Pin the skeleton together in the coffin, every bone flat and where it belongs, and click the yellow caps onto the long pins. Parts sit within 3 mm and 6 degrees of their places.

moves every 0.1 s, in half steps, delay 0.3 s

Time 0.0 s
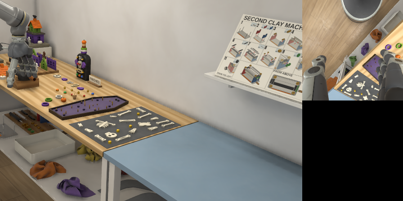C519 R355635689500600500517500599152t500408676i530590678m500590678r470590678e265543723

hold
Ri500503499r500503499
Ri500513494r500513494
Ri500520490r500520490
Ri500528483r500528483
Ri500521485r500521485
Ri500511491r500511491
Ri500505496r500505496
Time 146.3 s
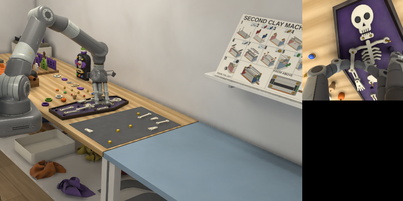C519 R435685779500600500536500407010t500482658i530613667m500515660r470611667e372568721

R500484500i500505495r500505496
R504468496i500505496
R530458479500498500500
R560456461500496500500
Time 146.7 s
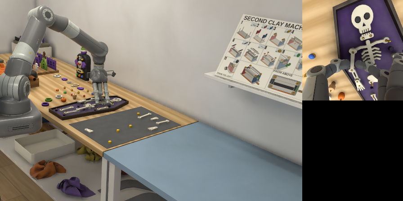C519 R435684780500600500536500407013t500481658i530620661m500517660r470623658e372567720

R585470446500494500500i500504496
R596488438500492500500
R599500435500492500500
R600500434500492500500i500503497
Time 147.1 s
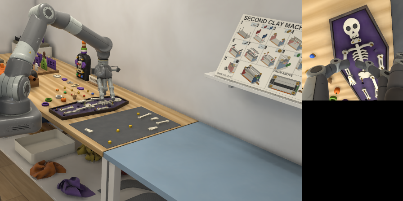C519 R447675772500600500539500408013t500481658i530622659m500517660r470625657e377564716

R600500434500492500500
R600500434500492500500
R601500436500492500500i500503497
R601500436499492497500
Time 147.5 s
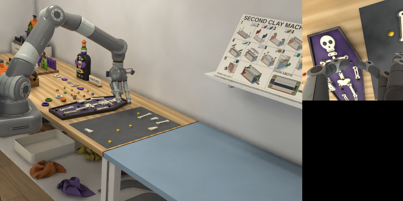C519 R466675759500600500544500410013t500481658i530621660m500517660r470625657e387565714

R600500434499492497500
R599500435500492500500i500503497
R599500435500492500500
R600500434501492498500i500503497
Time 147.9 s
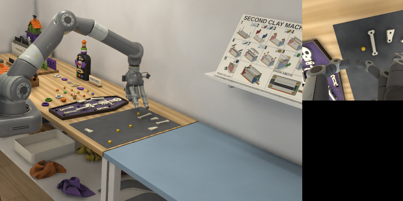C519 R489675745500600500550500413013t500481658i530620661m500517660r470625657e402570710

R599500435501492498500i500503497
R597504436501492498500i500503497
R586518444501494498500i500503497
R570526454501496498500
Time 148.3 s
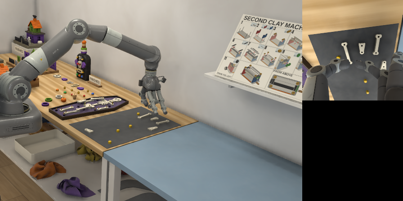C519 R514675728500600500556500417013t500481658i530618663m500517660r470625657e422581703

R539530475
R515530492500498500500
R502520501i500506495
R500510500
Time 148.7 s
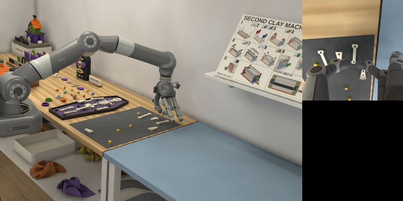C519 R529679718500600500559500419013t500481658i530616665m500517660r470625657e433590698

hold
Ri500505496
Ri500505496
Ri500505496
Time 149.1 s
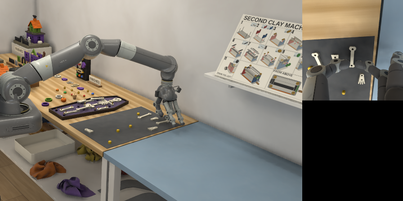C519 R529683718499600500560500420013t500481658i530618663m500517660r470625657e435594697

R500502500i500504496
R500510500
R500520500
R500524500500502500500
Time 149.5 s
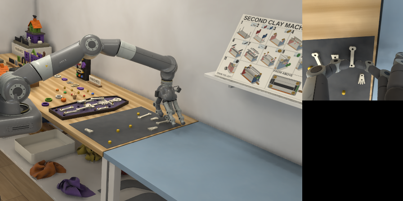C519 R529683718500600500560500420013t500481658i530623659m500517660r470625657e435593697

R499524502
R499518502
R500512500
hold
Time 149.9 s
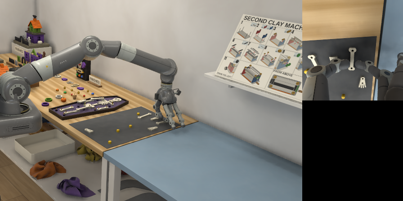C519 R529688718500600500559500419013t500481658i530624657m500517660r470625657e436595698

hold
Rt500505500m500495500
hold
Rt500505500m500495500
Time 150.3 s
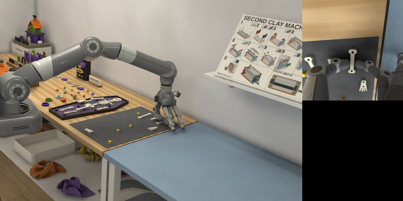C519 R529690718500600500559500419013t500481658i530624657m500517660r470625657e436596698

Rt500504500m500494500
Rt500499499m500499499
Rt500501498i500497502m500497497r500497502
R500500500i500494505r500495505
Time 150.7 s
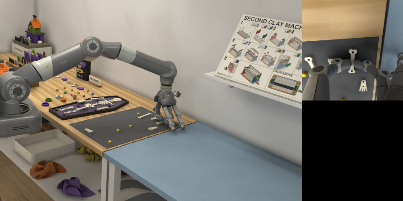C519 R529690718500600500559500419004t500485658i530624657m500513661r470625657e436596698

R500492500t500502499i500494505m500497499r500493506
R500480500i500495504r500492506
R500464500i500494504r500495504
R500452500i500494504r500496503
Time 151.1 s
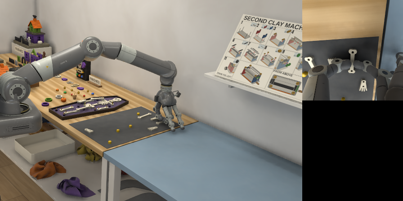C519 R529689718500600500559500419004t500485658i530620661m500512660r470620661e436596698

R500452500r500496503
R500460500
R500478500i500498502
R500494500
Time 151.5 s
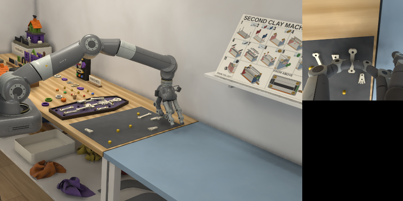C519 R529681718500600500559500419004t500484658i530614665m500511660r470614665e435593697

hold
hold
R494488504500498500500
R482476509500496500500
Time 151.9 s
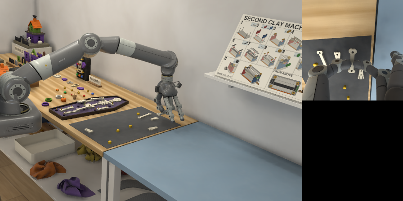C519 R529677718500600500559500419004t500484658i530612667m500511660r470612667e435592696

R454470524500492500500
R427474539500486500500e437438529
R408484550500482500500
R400494553500480500500
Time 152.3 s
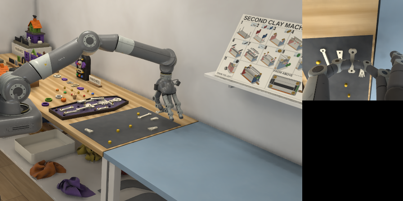C519 R526674720500600500561500421004t500485658i530611667m500511660r470612667e433589697

R398500552500480500500
R398500552499480502500
R399498555499480502500
R399500555499480502500
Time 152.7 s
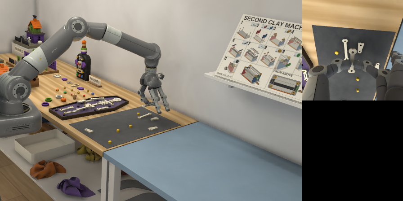C519 R506671731501600501571500430003t500485658i530611667m500511660r470612667e417575702

R397500554499482502500
R399500555499482502500
R399502555500480500500
R403510552500480500500
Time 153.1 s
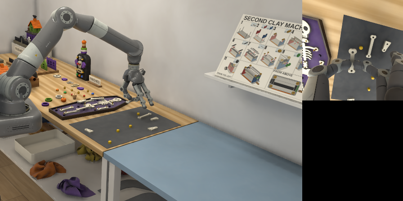C519 R483671743500600500581500442003t500484658i530611667m500511660r470611667e402564704

R419526542499484502500
R442538531499488502500
R469538518
R487530507
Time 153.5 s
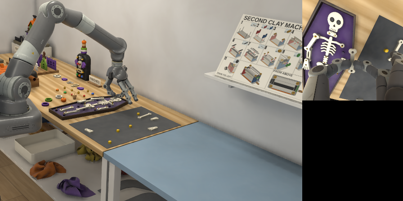C519 R461673755501600500589500454003t500484658i530611667m500511660r470611667e390558704

R497518501
R501508498
hold
hold
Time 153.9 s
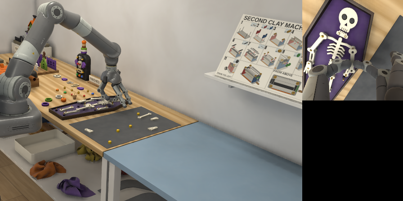C519 R455681758500600500591500458003t500484658i530611667m500511660r470611667e388560707

hold
R500500500
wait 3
R500502500
R500506500
R500508500
R500508500
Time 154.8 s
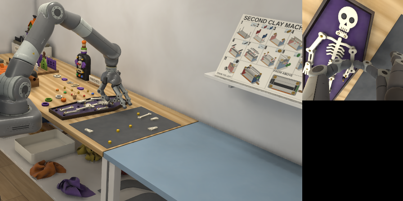C519 R455681758500600500591500458003t500484658i530611667m500511660r470611667e388560707

R500508500
R500510500
R500510500
R500510500
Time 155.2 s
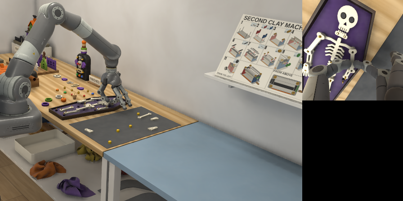C519 R455683758500600500591500458003t500484658i530611667m500511660r470611667e389561708

R500506500
R500504500
hold
hold
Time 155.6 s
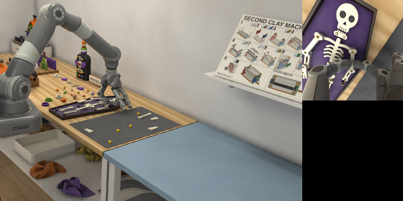C519 R455685758500600500591500458003t500484658i530611667m500511660r470611667e389562709

hold
Rt500501499m500499499
R500498500t500501500m500499500
R500496500t500498500m500502500
Rt500497500m500503500
Rt500495500i500501499m500506500r500501499
Rt500497500i500507495r500507495
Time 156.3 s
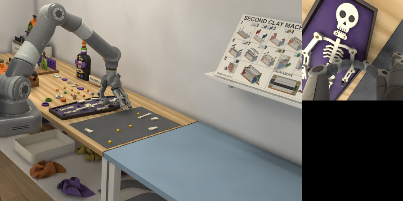C519 R455686758500600500591500458004t500484658i530611667m500512660r470611667e389562709

Ri500510493m500503500r500510492
Ri500510493r500510492
R500498500i500506495
R500484500i500503497r500504497
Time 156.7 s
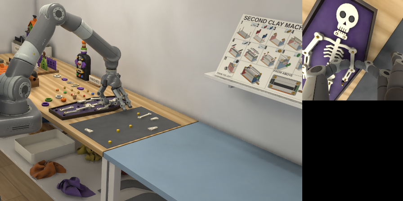C519 R455685758500600500591500458013t500481658i530615664m500517660r470615665e389562709

R505470498i500503497r500502498
R529458486500504500500i500504496r500501499
R560456474500510500500
R586470462500514500500i500505496r500501499
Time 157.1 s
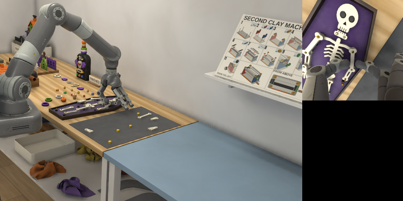C519 R455684758500600500591500458013t500480658i530621660m500517660r470623658e389561708

R599488458500514500500
R605500456499516502500i500503497
R607500455500516500500
R605502454501516498500
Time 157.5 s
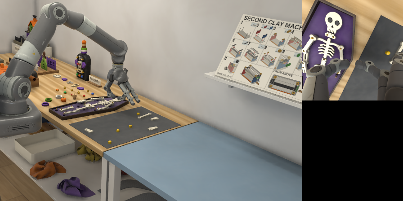C519 R467675753500600500588500452013t500480658i530622659m500517660r470624657e393561706

R603506455501516498500
R588518461500514500500
R568528471500510500500
R537530485501506498500
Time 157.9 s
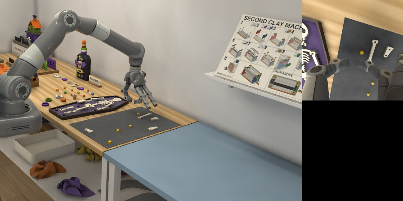C519 R493675742500600500580500440014t500480658i530625657m500517660r470625657e411572706

R513526496
R501518498
R498510499
hold
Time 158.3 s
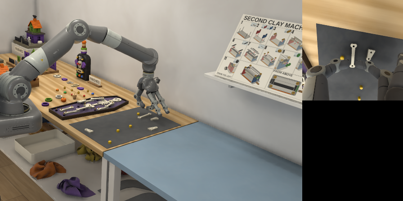C519 R506681737499600500576501435014t500480658i530625657m500517660r470625657e418578705

hold
hold
hold
R500510500
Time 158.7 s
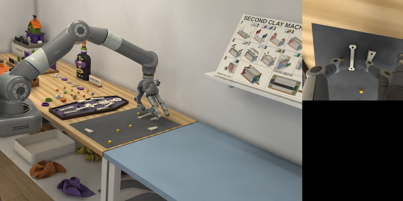C519 R506683736500600500576500435014t500480658i530625657m500517660r470625657e419579706

R500520500
R500526500
R500524500
R500520500
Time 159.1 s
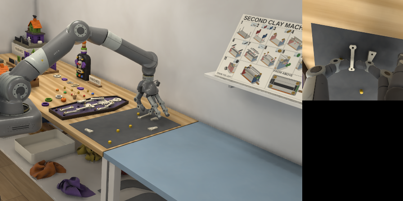C519 R506685737500600500576500435014t500480658i530625657m500517660r470625657e419579706

R500512500
R500506500
hold
hold
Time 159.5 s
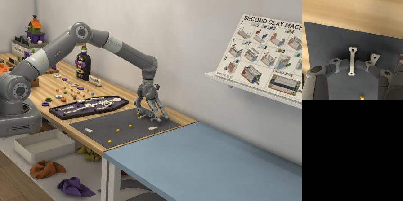C519 R506690737500600500576500435014t500480658i530625657m500517660r470625657e420581707

Rt500505500m500495500
hold
Rt500505500m500495500
Rt500504500m500495500
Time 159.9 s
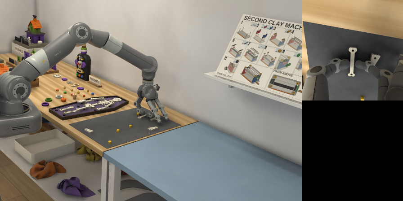C519 R506690737500600500576500435012t500481658i530625657m500516660r470625657e420582707

Rt500504500m500495500
Rt500500499i500498501m500497498r500499501
R500500500t500500498i500493506m500497497r500494505
R500492500r500493506
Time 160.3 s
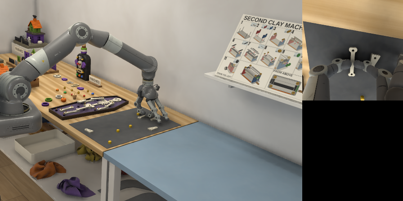C519 R506690737500600500576500435004t500485659i530625657m500512661r470625657e420582707

R500480500t500503498i500495505m500496498r500492506
R500464500i500493505m500497499r500492506
R500454500
R500452500i500497502r500495503
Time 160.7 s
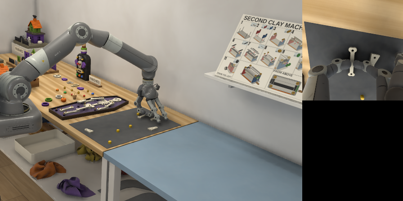C519 R506689737500600500576500435004t500484658i530619661m500511660r470619662e420581707

R500460500i500497502r500497502
R500478500
hold
hold
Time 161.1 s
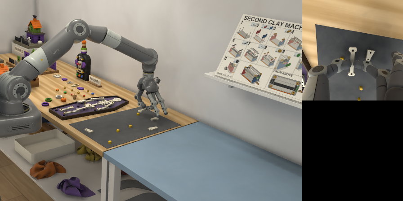C519 R506679737500600500576500435003t500485658i530614666m500512660r470611667e418578705

R501500498
hold
hold
R490486502500502500500
R476474504
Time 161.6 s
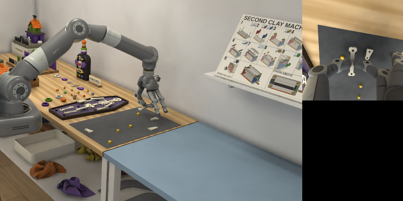C519 R506677737500600500576500435003t500485658i530611667m500512660r470611668e418577705

R443470507500504500500e449460504
R409476513500506500500
R387486515500506500500
R380494516499508502500
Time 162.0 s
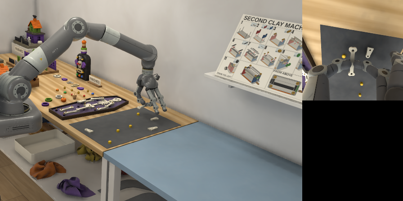C519 R503674737500600500576500434003t500485658i530611667m500512660r470611668e415574704

R378500515499508502500
R377500517497508501500
R376500516497508501500
R378500515499508502500
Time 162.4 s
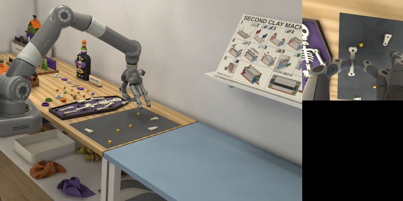C519 R477671740500600501571500430003t500485658i530611667m500512660r470611668e393559702

R378500515499508502500
R378500515499508502500
R377502517499508502500
R381506515499508502500
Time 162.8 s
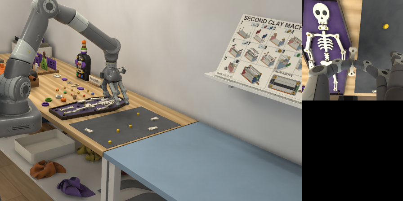C519 R450671744501600500567500426003t500485658i530611667m500512660r470611668e377550696

R397520514499506502500
R419534511499504502500
R452540507
R479534503
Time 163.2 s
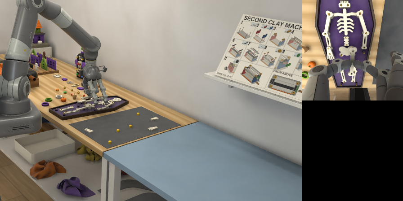C519 R426672747500600500562500422003t500485658i530611667m500512660r470611668e368546690

R496520500
R500508500
R500504500
hold
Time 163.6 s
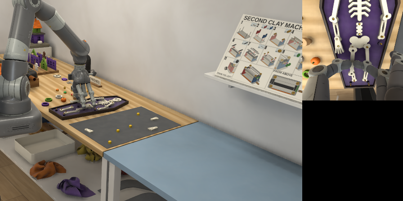C519 R414680749500600499561500421003t500485658i530611667m500512660r470611668e365547692

R501500498500502500500
hold
hold
hold
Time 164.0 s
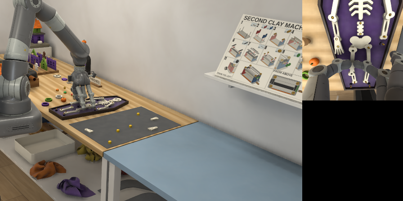C519 R414681749500600500561500421003t500485658i530611667m500512660r470611668e365547693

hold
R500502500
R500506500
R500508500
R500508500
R500510500
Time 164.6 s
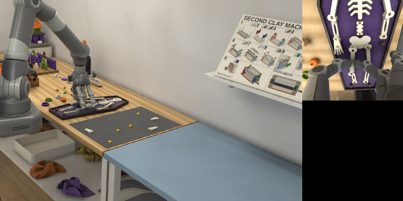C519 R414682749500600500560500420003t500485658i530611667m500512660r470611668e365547693

R500512500
R500510500
R500508500
R500508500
